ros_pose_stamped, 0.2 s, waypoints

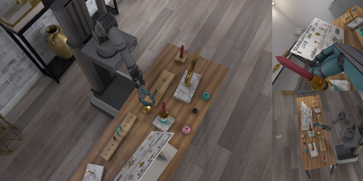R 541 -201 972, 100 2 -9, 0 -98 -21, 8, tips 12 30 105, 18 51 106, 3 51 105. Base. Camera 851 -629 2103, -33 34 -88, 83 55 -10
pose: {position: {x: 0.5415, y: -0.2011, z: 0.9716}, orientation: {x: -0.735, y: 0.072, z: -0.670, w: 0.081}}
gripper: {position: 0.0085}
thumb: {thumb_x: 0.0122, thumb_y: 0.0295, thumb_z: 0.1052}
index: {index_x: 0.0183, index_y: 0.0507, index_z: 0.1056}
middle: {middle_x: 0.0031, middle_y: 0.0505, middle_z: 0.1053}
base: {forward: 0.0000, left: 0.0000, turn_left: 0.000}

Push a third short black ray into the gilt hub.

pose: {position: {x: 0.5473, y: -0.1367, z: 0.9886}, orientation: {x: -0.730, y: 0.084, z: -0.673, w: 0.081}}
gripper: {position: 0.0000}
thumb: {thumb_x: 0.0122, thumb_y: 0.0352, thumb_z: 0.1037}
index: {index_x: 0.0181, index_y: 0.0473, index_z: 0.1049}
middle: {middle_x: 0.0032, middle_y: 0.0479, middle_z: 0.1043}
base: {forward: 0.0002, left: 0.0000, turn_left: 0.001}
